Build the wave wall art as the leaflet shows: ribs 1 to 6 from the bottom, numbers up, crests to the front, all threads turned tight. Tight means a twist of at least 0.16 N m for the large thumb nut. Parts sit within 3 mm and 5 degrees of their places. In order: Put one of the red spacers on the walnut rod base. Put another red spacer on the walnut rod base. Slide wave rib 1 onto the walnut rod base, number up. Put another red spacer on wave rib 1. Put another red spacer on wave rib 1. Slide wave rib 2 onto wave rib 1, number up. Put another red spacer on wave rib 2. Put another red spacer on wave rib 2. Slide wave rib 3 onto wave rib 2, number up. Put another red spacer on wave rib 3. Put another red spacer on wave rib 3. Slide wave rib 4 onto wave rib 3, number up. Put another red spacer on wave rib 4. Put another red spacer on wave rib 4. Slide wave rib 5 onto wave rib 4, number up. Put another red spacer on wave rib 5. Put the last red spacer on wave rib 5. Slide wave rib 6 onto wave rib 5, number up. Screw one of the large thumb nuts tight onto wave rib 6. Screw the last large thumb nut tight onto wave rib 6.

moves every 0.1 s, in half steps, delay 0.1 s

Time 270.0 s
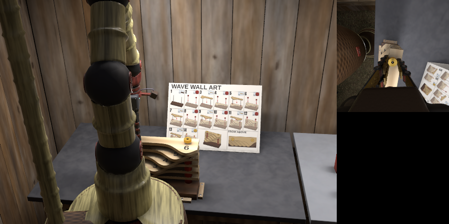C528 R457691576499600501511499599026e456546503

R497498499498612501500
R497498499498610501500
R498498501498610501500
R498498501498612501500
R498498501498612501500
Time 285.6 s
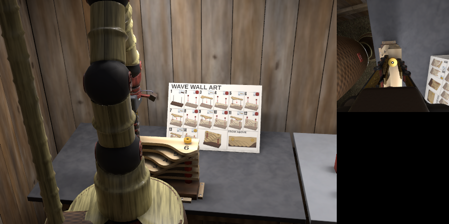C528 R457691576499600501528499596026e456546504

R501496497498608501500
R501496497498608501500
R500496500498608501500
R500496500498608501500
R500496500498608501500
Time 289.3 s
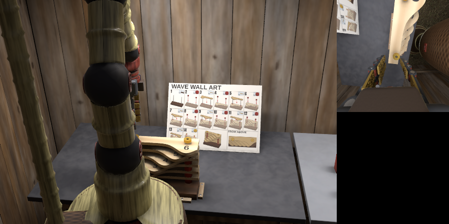C528 R456676580500600500500500400050e456542497

R502450524
R501474511
hold
hold
R502496496
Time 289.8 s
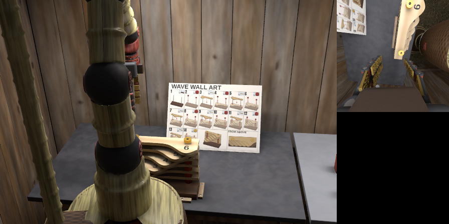C528 R457664586500600500500500400070e456541496

hold
hold
hold
hold
hold
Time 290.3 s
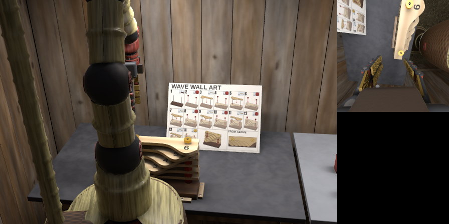C528 R457664586500600500500500400070e456541496

hold
R503496498
hold
hold
hold
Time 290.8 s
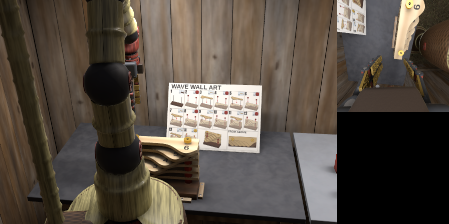C528 R457664586500600500500500400070e456541496

done
